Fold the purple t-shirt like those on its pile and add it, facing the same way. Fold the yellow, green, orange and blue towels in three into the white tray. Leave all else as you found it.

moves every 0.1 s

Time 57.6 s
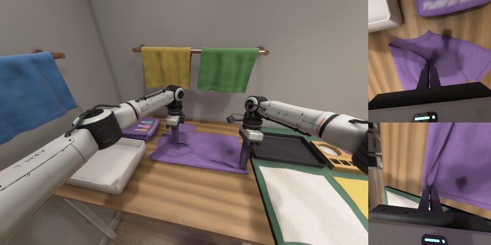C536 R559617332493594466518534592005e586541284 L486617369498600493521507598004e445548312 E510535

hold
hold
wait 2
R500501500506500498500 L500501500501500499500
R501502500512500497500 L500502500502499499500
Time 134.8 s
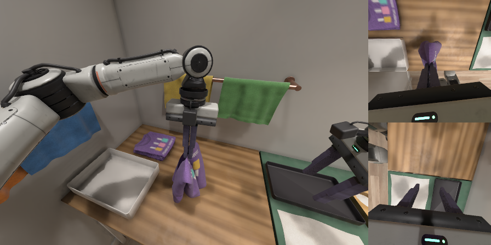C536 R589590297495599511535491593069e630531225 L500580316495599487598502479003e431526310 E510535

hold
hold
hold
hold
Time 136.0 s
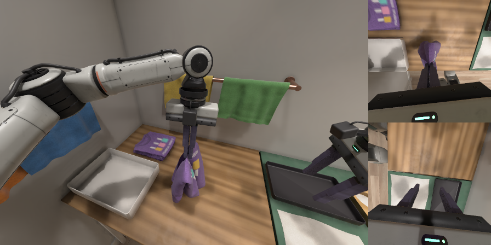C536 R589590297495599511535491593069e630531225 L500580316495599487598502479003e431526310 E510535

hold
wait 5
L499498502501496500500
L497496504502492500500
L496496505503491501500
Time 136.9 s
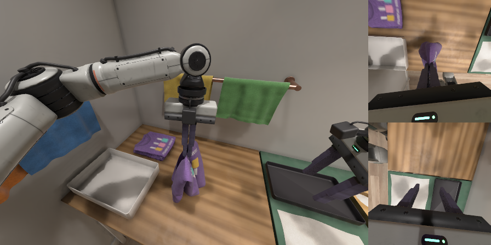C536 R589590297495599511535491593069e630531225 L499579317496599488599503487003e430525310 E510535

L496496505503491501500
L496495505502490501500e496492498
L496495506502490501500
L496495506502490501500
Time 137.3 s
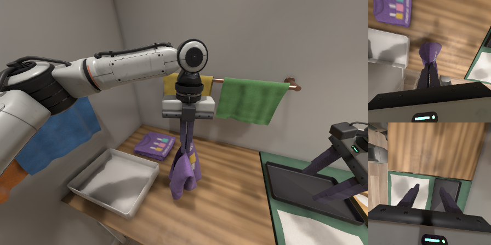C536 R589590297495599511535491593069e630531225 L497577320496600491600504502003e428523310 E510535

L496496506503490501500
L495496506503490501500
L495496506503489501500
L495495507503489501500
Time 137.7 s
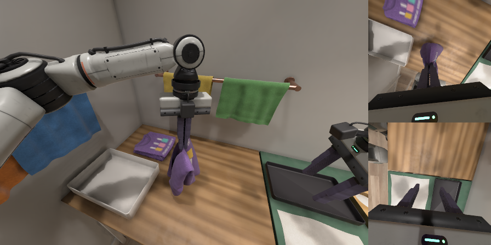C536 R589590297495599511535491593069e630531225 L495575323496600495598505518003e427521309 E510535

L495495507503489501500
L494496507503489501500
L494496507503488501500
L494496507503488501500
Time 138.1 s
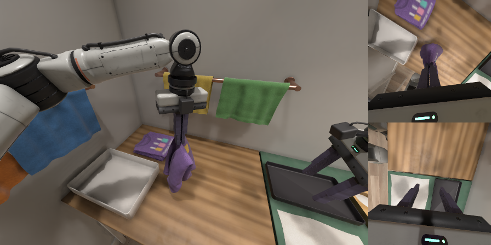C536 R589590297495599511535491593069e630531225 L493574326495600499593505536003e425519308 E510535

L494496508503488502500
L494496508503488502500e499493497
L495497508503488501500e498493497
L494498509503487501500
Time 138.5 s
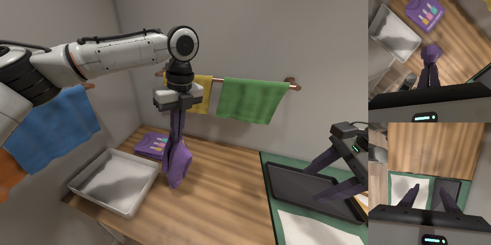C536 R589590297495599511535491593069e630531225 L490572330493600502585505553003e424517307 E510535

L493498509503487501500
L493498509504487500500
L493498509504487500500
L493498509503487500500
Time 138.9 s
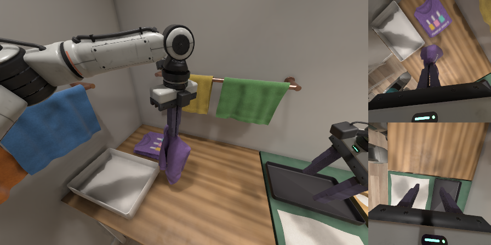C536 R589590297495599511535491593069e630531225 L487571334491599506572502569003e423516307 E510535

L493498510503487500500
L492498510504487500500
L492498510504486500500
L492498510504486500500e496495497
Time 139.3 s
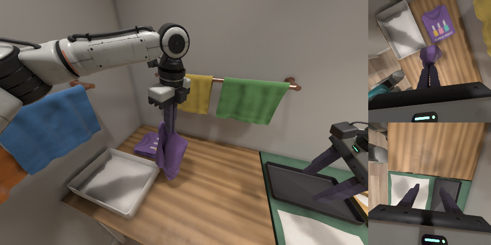C536 R589590297495599511535491593069e630531225 L484570338490599509556498583003e421515306 E510535

L492499510504486500500
L492498510504486499500
L492498511504486499500
L492499512504486500500
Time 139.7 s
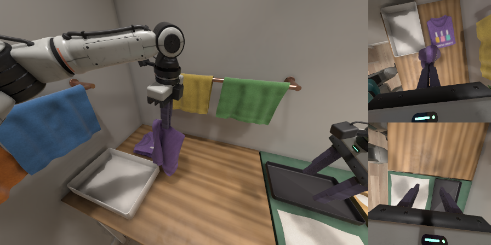C536 R589590297495599511535491593069e630531225 L480570343489599513537492593003e419514305 E510535

L492499512504486500500
L491498511504486500500
L490499512504486500500
L490499512504486500500
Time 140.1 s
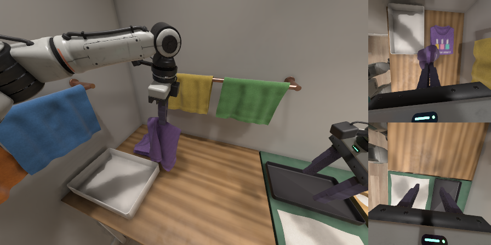C536 R589590297495599511535491593069e630531225 L476569348486598516516487598003e419514305 E510535

L490499512504486500500e500496499
L490499513504486500500
L490499513504486500500
L490500512504486500500
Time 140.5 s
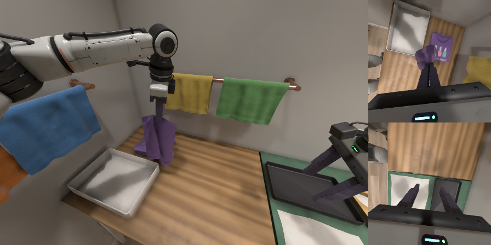C536 R589590297495599511535491593069e630531225 L472569353483597518497482598003e419513305 E510535

L489500513504487499500
L488500514505487499500
L488500514506487499500
L488500515506487499500
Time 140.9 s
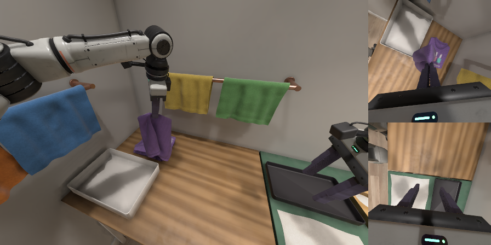C536 R589590297495599511535491593069e630531225 L466569360480596521474474593003e418514305 E510535

L488501515506487499500
L487501516506488499500
L487501517506488498500e497498498
L487500517507488498500
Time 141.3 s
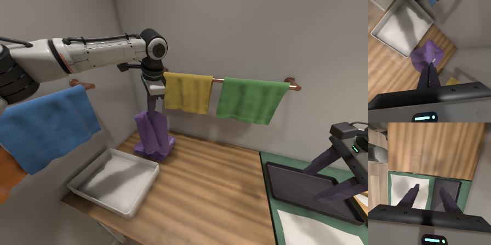C536 R589590297495599511535491593069e630531225 L461570368478594526456467584003e417514305 E510535

L487500516507488499500
L485501516506488499500
L485502517506488499500
L485502516506488499500
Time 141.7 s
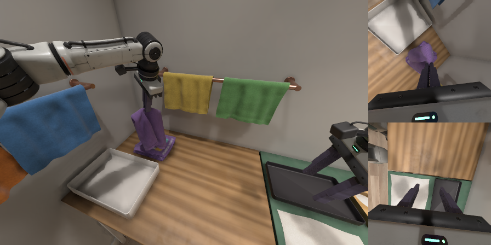C536 R589590297495599511535491593069e630531225 L454570375474592530441460571003e416515305 E510535

L485501516506488499500
L485501516506489498500
L485501515506489499500
L484502514505489499500
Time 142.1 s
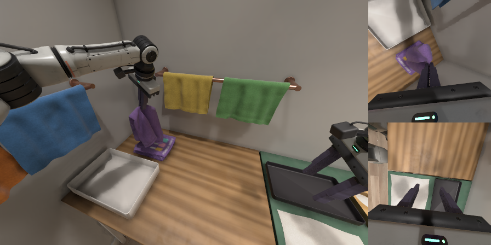C536 R589590297495599511535491593069e630531225 L447571382470590533429456555003e416517305 E510535

L485502514505490499500
L484502514505491499500
L483502514505493500500
L483503513504495500500
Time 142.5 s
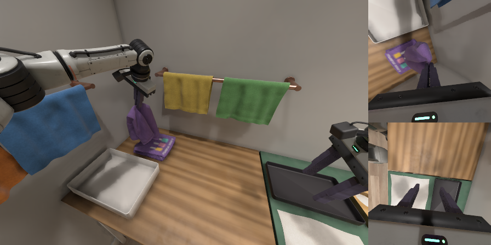C536 R589590297495599511535491593069e630531225 L441572388468588535423454544003e416518306 E510535

L483503512503497500500e498500500
L483504512503497500500
L482504512503497500500
L482506512503497501500
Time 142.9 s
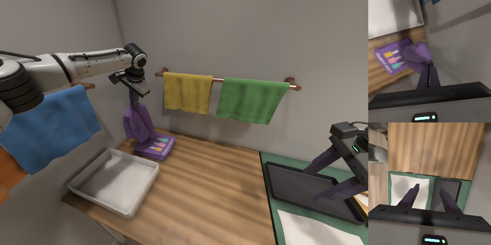C536 R589590297495599511535491593069e630531225 L432574394466586537420452538003e414520306 E510535

L481505512503497501500
L482505512503497500500
L482505511503497500500
L482505510503497500500
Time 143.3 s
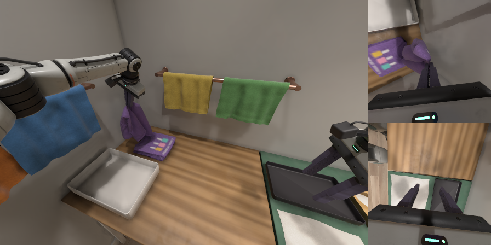C536 R589590297495599511535491593069e630531225 L424577399464585539419451532003e414522306 E510535

L483505509503497500500
L490503506
hold
hold
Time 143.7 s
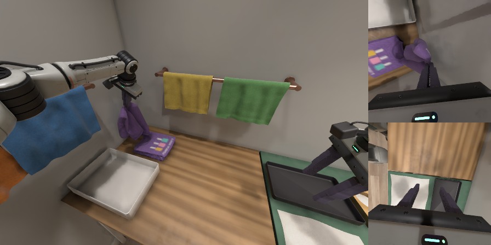C536 R589590297495599511535491593069e630531225 L420578401463584540418450529003e413524307 E510535

hold
hold
hold
hold
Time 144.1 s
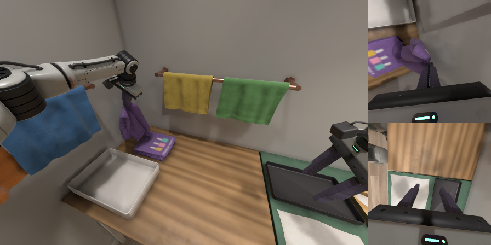C536 R589590297495599511535491593069e630531225 L420578401463584540418450529003e413524307 E510535

hold
hold
hold
hold
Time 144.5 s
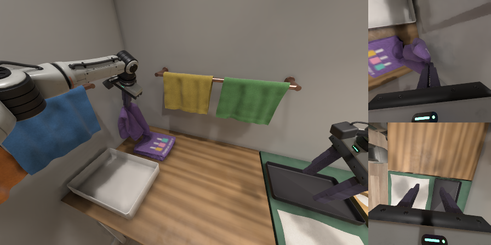C536 R589590297495599511535491593069e630531225 L420578401463584540418450529003e413524307 E510535

hold
hold
hold
hold
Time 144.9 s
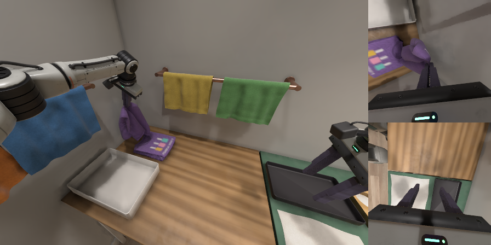C536 R589590297495599511535491593069e630531225 L420578401463584540418450529003e413524307 E510535

hold
hold
hold
hold
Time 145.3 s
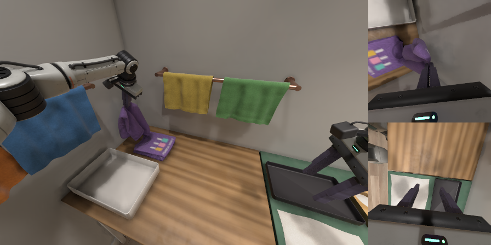C536 R589590297495599511535491593069e630531225 L420578401463584540418450529003e413524307 E510535

hold
hold
hold
hold
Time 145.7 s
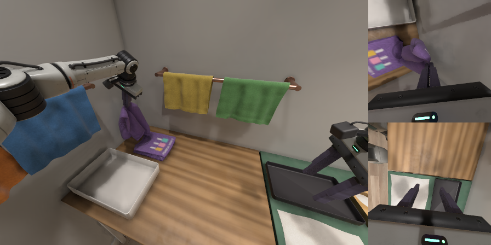C536 R589590297495599511535491593069e630531225 L420578401463584540418450529003e413524307 E510535

hold
hold
L500506500
L500512500
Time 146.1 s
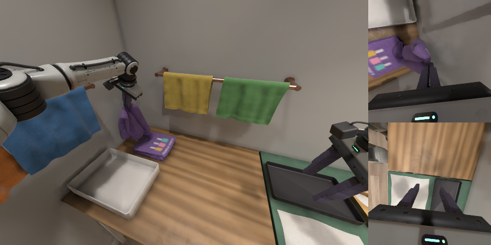C536 R589590297495599511535491593069e630531225 L420580401463584539418450530003e413524307 E510535

L500514501
L500512500
L502510499
L504507498500500501500
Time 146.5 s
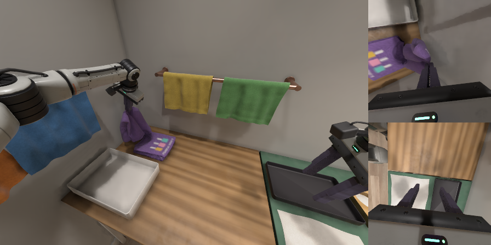C536 R589590297495599511535491593069e630531225 L421585401463584540419450529003e412527307 E510535

L509505497e504497501
L513504496501500501500
L517502494501500501500
L520503493
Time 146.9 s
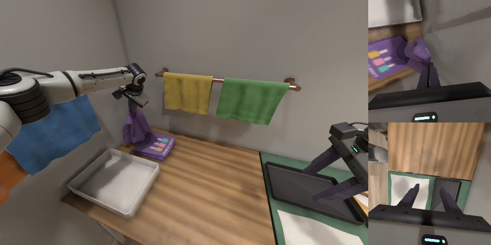C536 R589590297495599511535491593069e630531225 L427587399461583540419448529003e413526307 E510535

L522503493500500501500
L521504492
L519505493500499501500
L518506494501500501500
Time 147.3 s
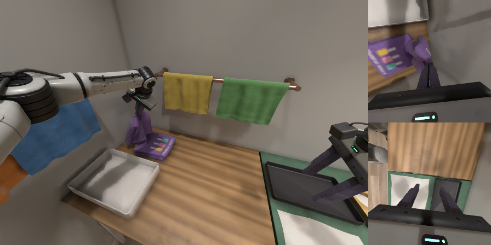C536 R589590297495599511535491593069e630531225 L436589395460582540420447529003e417527309 E510535

L517508494501500502500
L516509494501500502500
L516509494
L515510494501500501500e509500502
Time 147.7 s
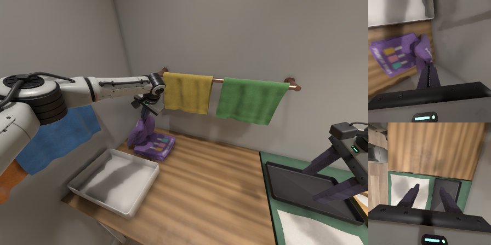C536 R589590297495599511535491593069e630531225 L443593393458581542422445528003e421528310 E510535

L515511495501501502500
L514510496
L513511495501500501500
L512511495502500501500
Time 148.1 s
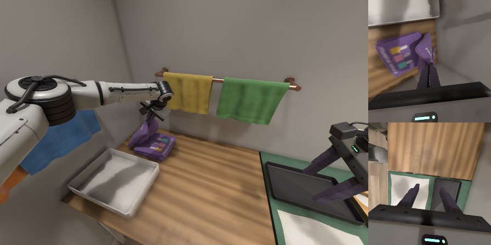C536 R589590297495599511535491593069e630531225 L450598390457579544423442528003e425529310 E510535

L511512496
L511512497501500502500
L510512497
L509512497501500501500
